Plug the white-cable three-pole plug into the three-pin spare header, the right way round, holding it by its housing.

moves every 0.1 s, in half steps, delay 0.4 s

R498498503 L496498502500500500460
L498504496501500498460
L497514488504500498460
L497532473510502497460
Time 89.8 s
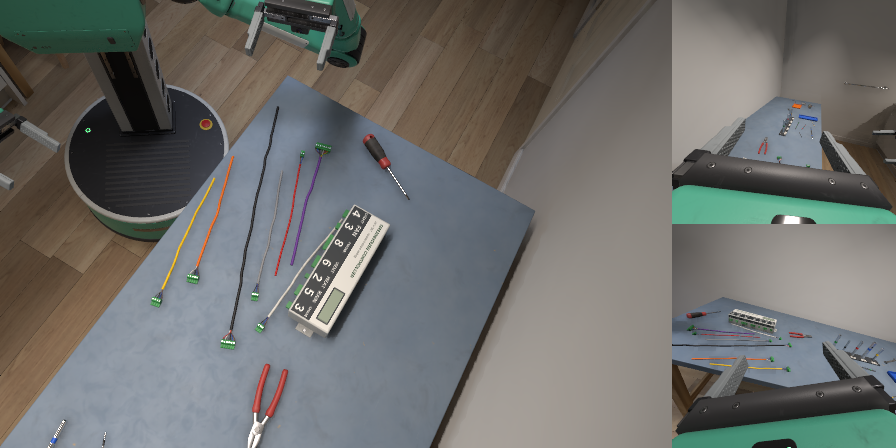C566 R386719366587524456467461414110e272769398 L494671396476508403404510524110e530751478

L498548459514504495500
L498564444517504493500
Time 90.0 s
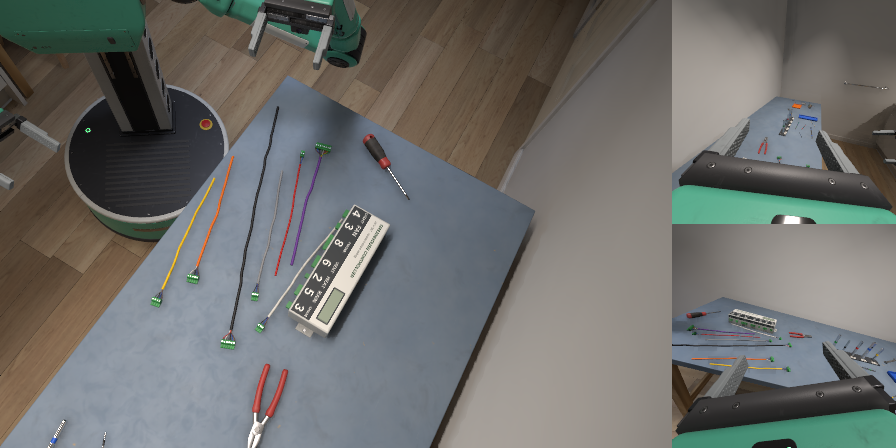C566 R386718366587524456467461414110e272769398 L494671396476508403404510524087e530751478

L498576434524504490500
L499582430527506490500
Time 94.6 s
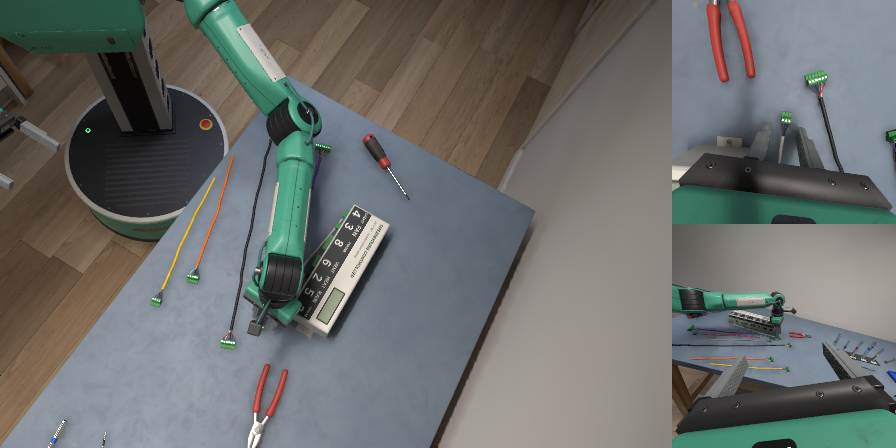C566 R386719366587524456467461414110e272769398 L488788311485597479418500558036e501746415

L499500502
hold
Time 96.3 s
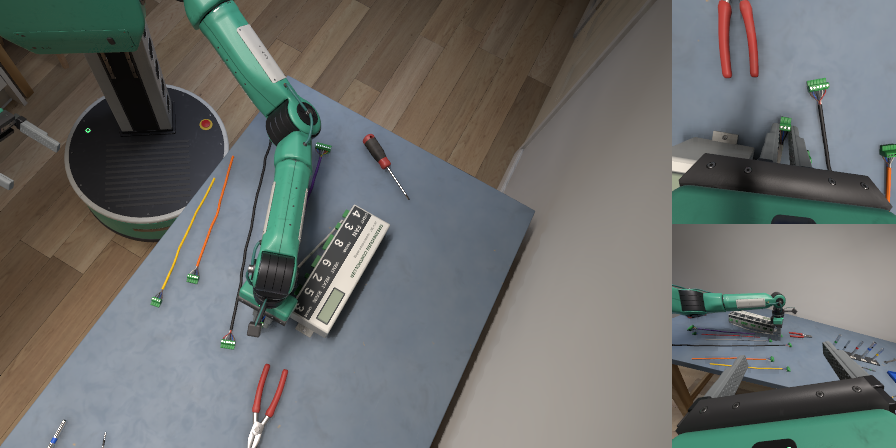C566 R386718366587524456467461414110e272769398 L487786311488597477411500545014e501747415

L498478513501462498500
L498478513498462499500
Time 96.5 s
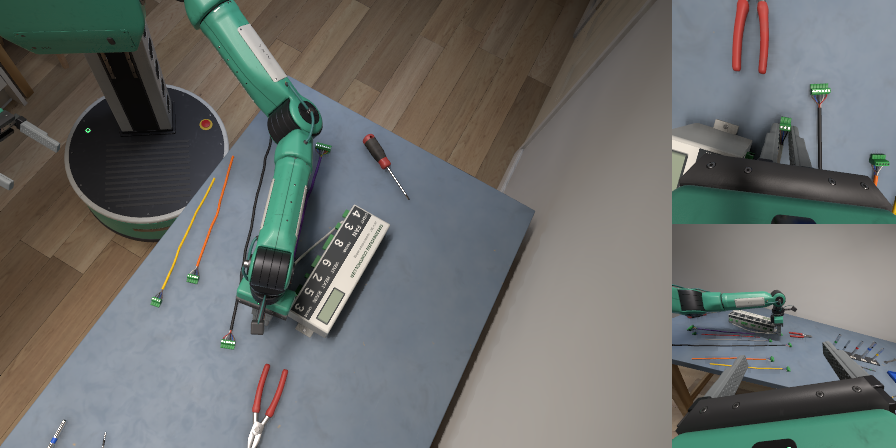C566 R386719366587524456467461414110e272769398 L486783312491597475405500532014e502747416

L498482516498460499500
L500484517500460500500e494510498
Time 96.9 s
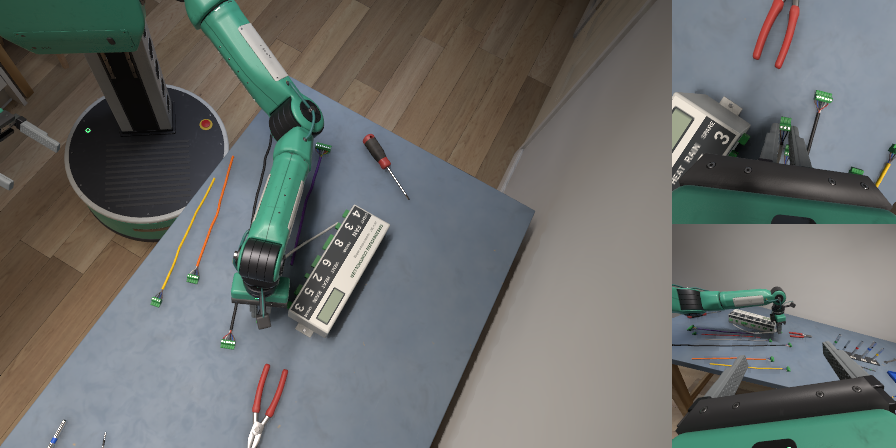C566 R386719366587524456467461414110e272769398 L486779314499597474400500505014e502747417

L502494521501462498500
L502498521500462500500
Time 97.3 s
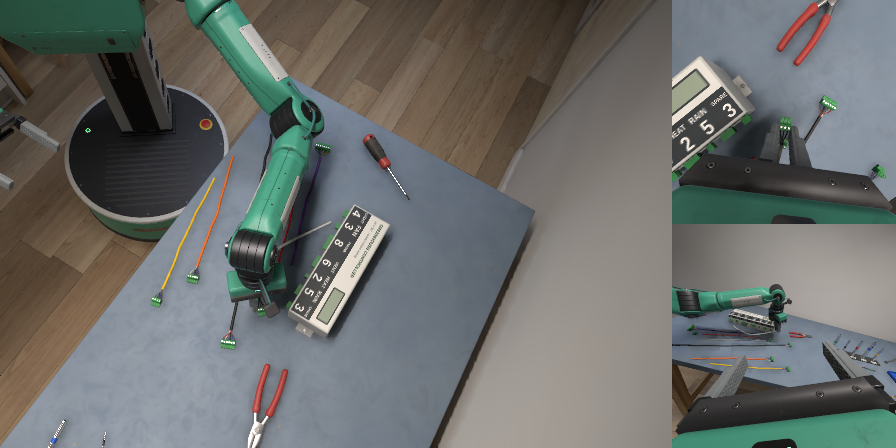C566 R386719366587524456467461414110e272769398 L486776317506597475403500476014e503749418

L506510519500462500500
L508512516501462498500e503494502
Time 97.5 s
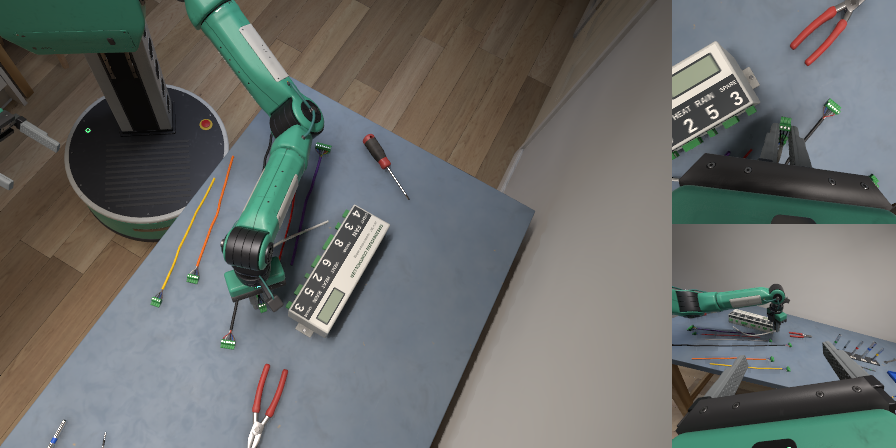C566 R386718366587524456467461414110e272769398 L486776319510597476407500463014e503750418

L508514513501462498500e506486499
L509516511500462500500e507486500
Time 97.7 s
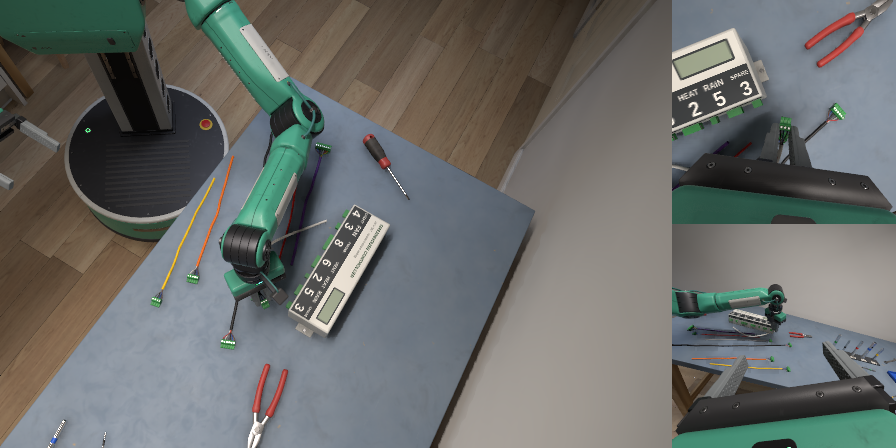C566 R386718366587524456467461414110e272769398 L487776321513597478413500450014e503751419

L509516511500466500500e504492498
L511514508500470500500
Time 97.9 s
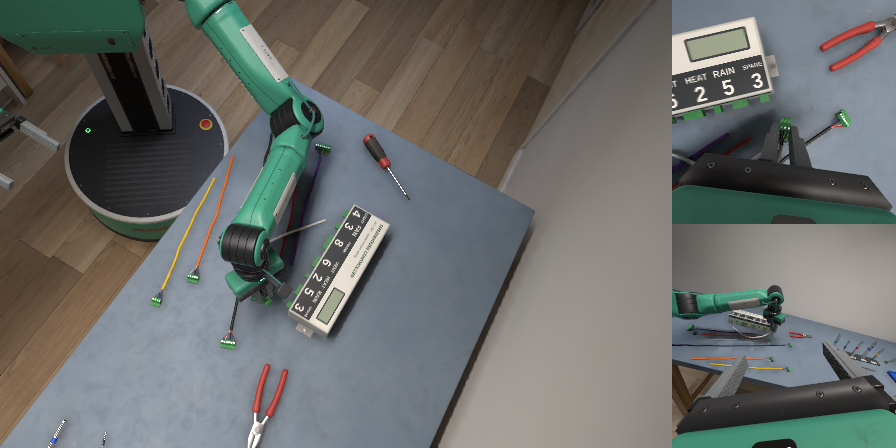C566 R386719366587524456467461414110e272769398 L488778323516597480421500438014e503752420

L511514505500476500500
L512512504498482499500
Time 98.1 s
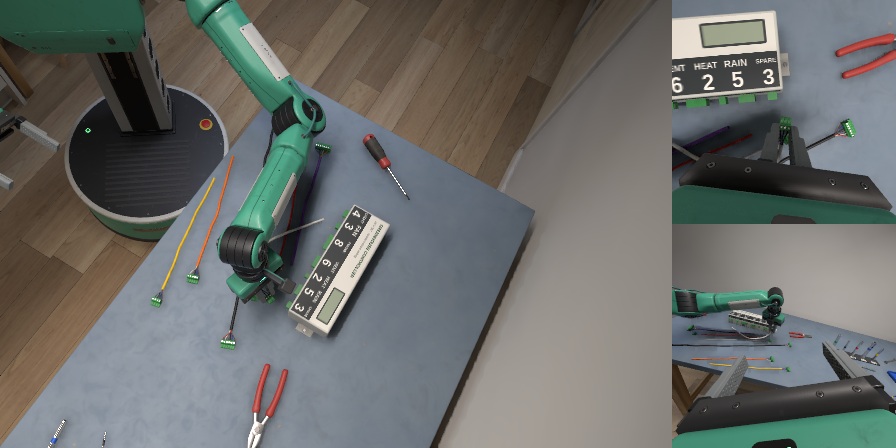C566 R386719366587524456467461414110e272769398 L489780324519597483431501428014e504750420

L512510501498490499500
L513508499500496500500
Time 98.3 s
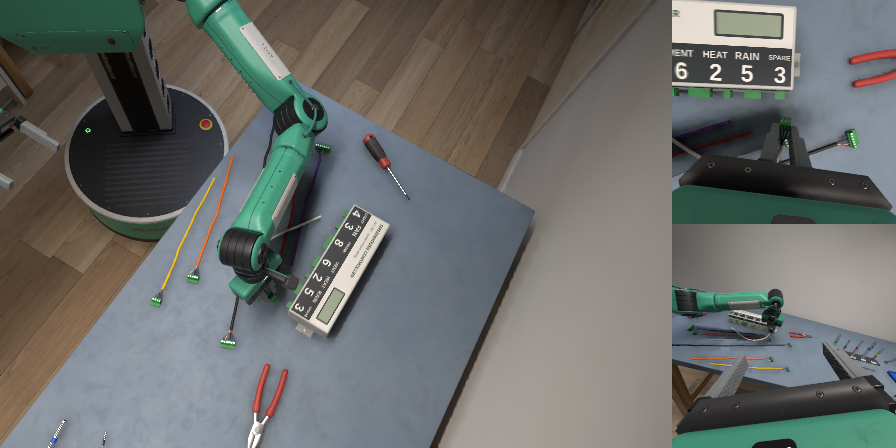C566 R386719366587524456467461414110e272769398 L490782325521597485440501420014e505749420

L511504498
hold
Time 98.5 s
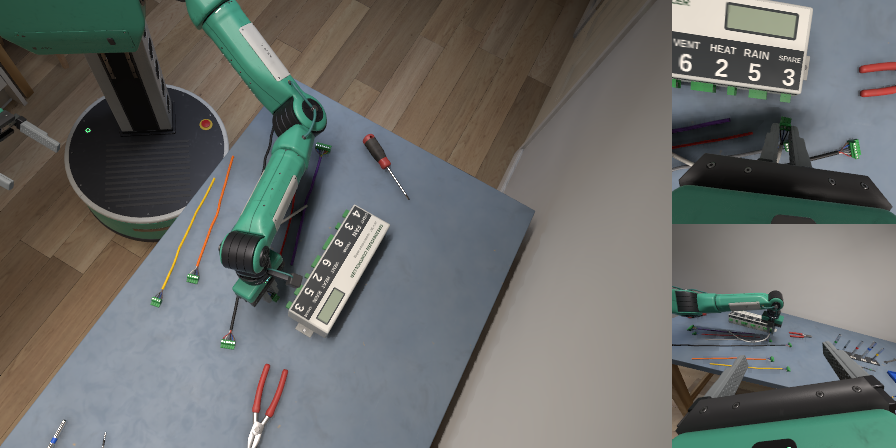C566 R386719366587524456467461414110e272769398 L491783325522597487447500415014e504750420

hold
hold
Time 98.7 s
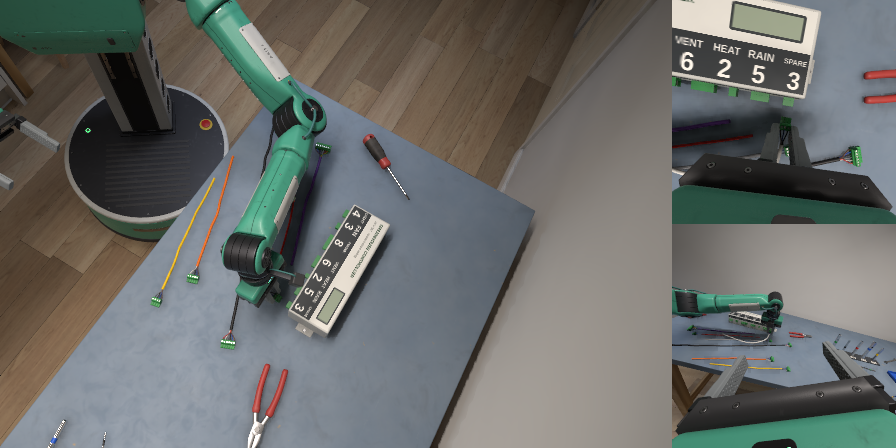C566 R386718366587524456467461414110e272769398 L493785325523597487450500414014e504750420

hold
hold
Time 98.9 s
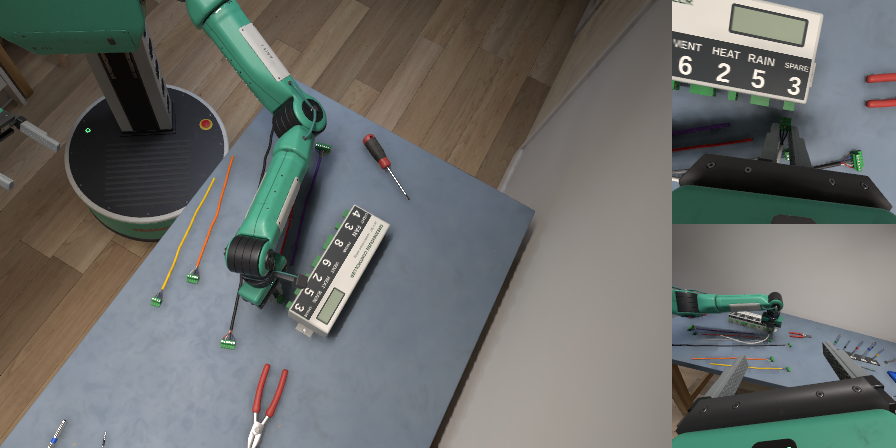C566 R386719366587524456467461414110e272769398 L494785325522597487450500413014e504750420

L500498500
L504498498
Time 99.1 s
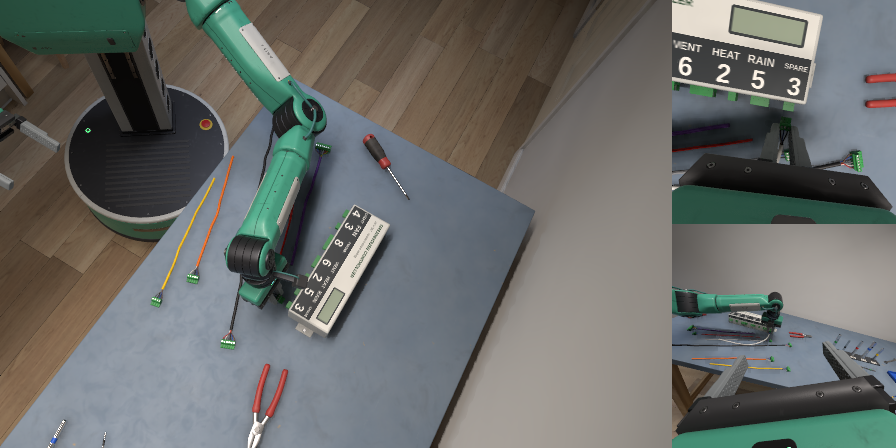C566 R386719366587524456467461414110e272769398 L494785325522597487450500414014e504750420

L507498497
L507498497
L504498498
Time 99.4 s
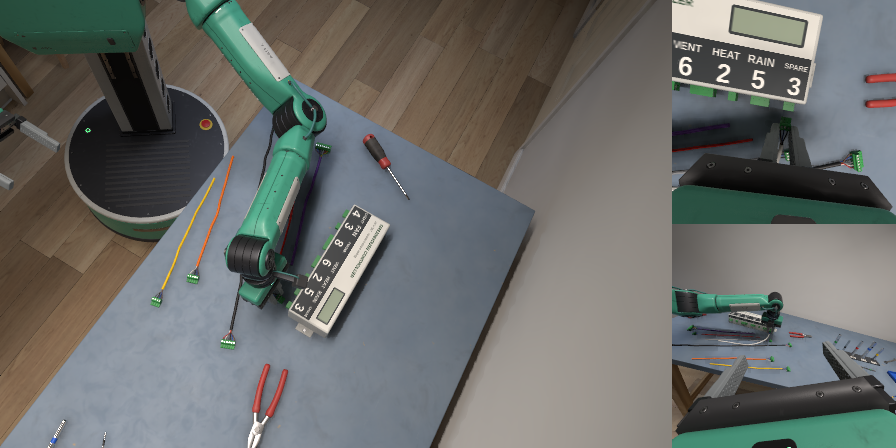C566 R386719366587524456467461414110e272769398 L494785325522597487450500414014e504750420

L503498500
L503498500
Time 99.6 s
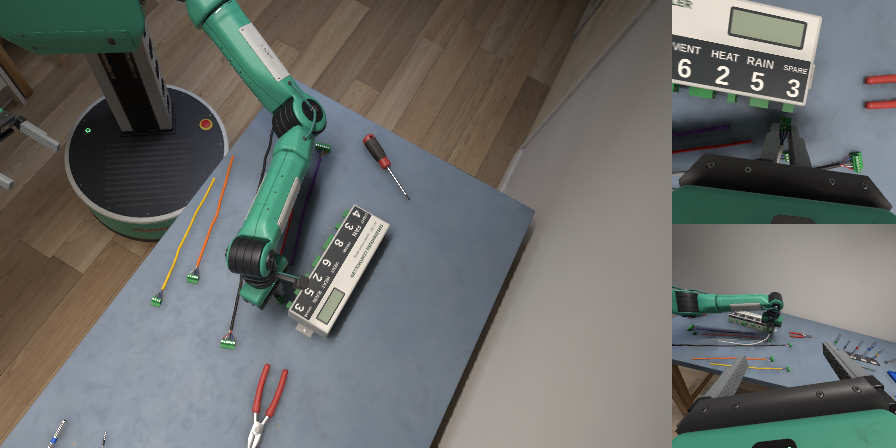C566 R386719366587524456467461414110e272769398 L494785324522597487450500414014e504750420

L503496500
L503496500
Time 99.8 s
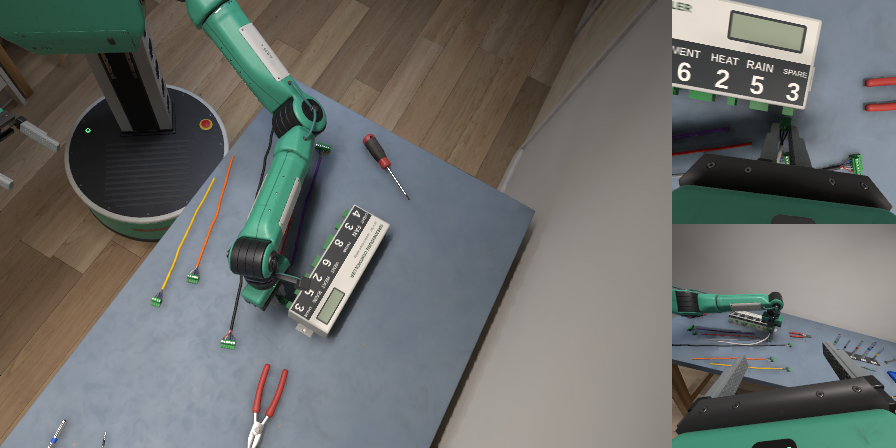C566 R386719366587524456467461414110e272769398 L495785324522597488450500414014e504750420

L503496500
L503498500
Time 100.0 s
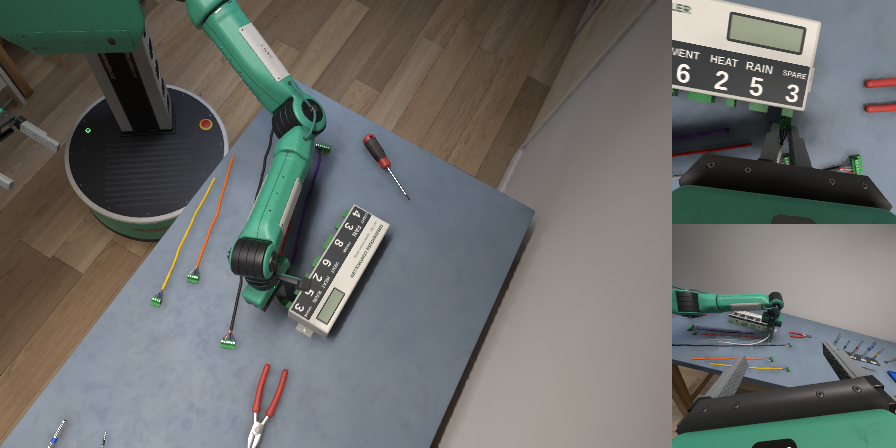C566 R386719366587524456467461414110e272769398 L496785323522597487450500414014e504750419

L503498500
hold
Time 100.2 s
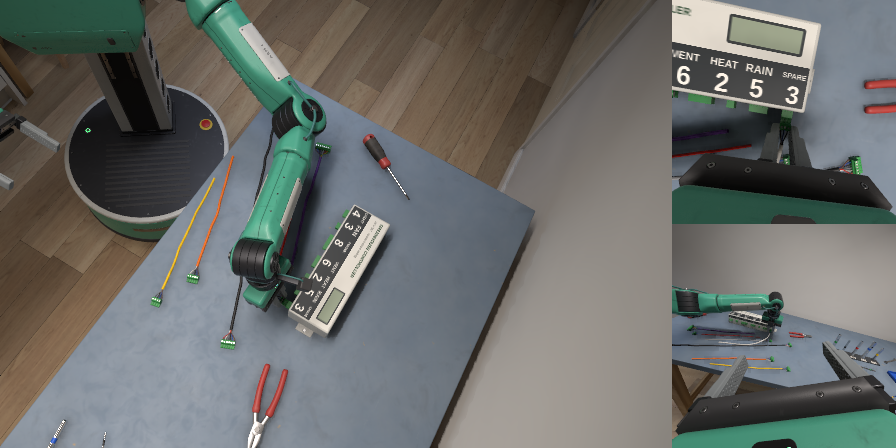C566 R386719366587524456467461414110e272769398 L496785323522597488450501414014e504749419

hold
hold
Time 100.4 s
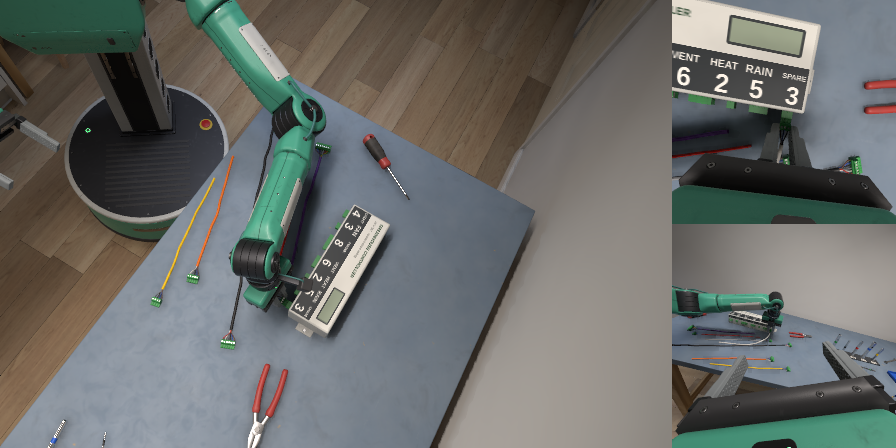C566 R386718366587524456467461414110e272769398 L496785323522597488450501414014e504749419

L504498498
L508498496498500496500
L511498495
L512498494
L515500493495500496500
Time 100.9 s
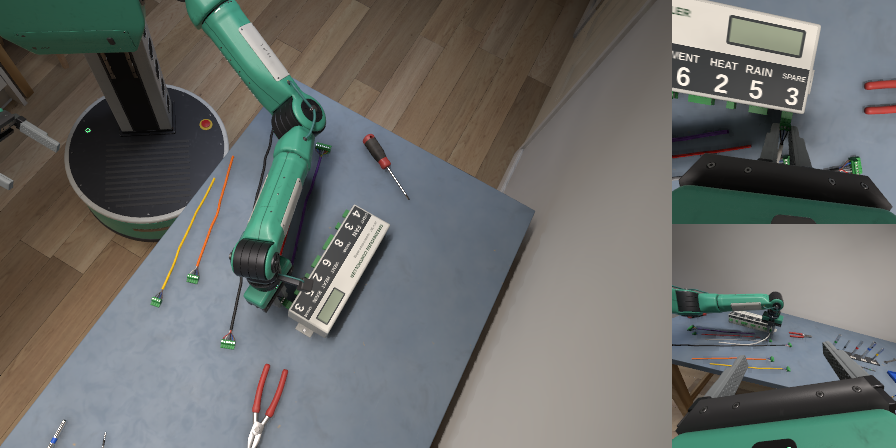C566 R386718366587524456467461414110e272769398 L496785323522597488450501414014e504749419

L516500492
L515500493496500495500
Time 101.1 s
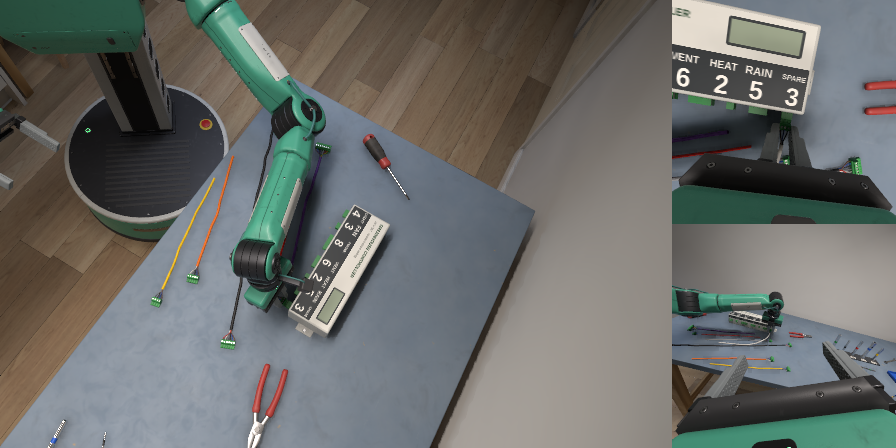C566 R386718366587524456467461414110e272769398 L496786323523597488450501414014e504749419

L511500495
hold
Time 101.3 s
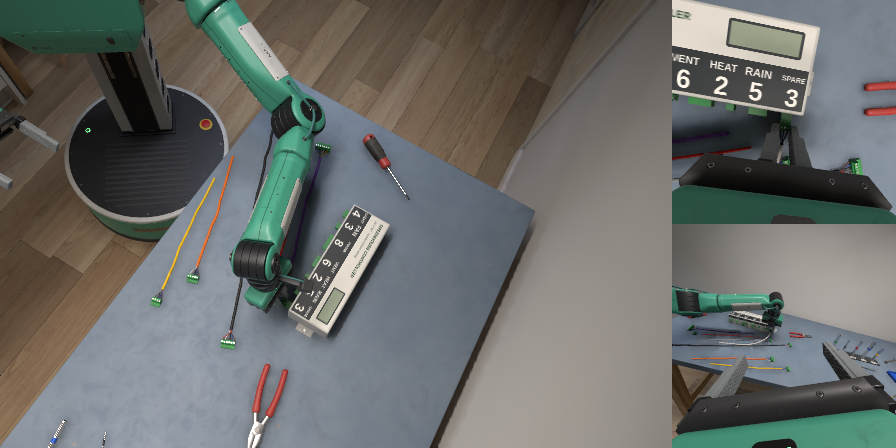C566 R386718366587524456467461414110e272769398 L497785323523597488450501414014e504749419

L508498496498500499500
L504498498499498502500
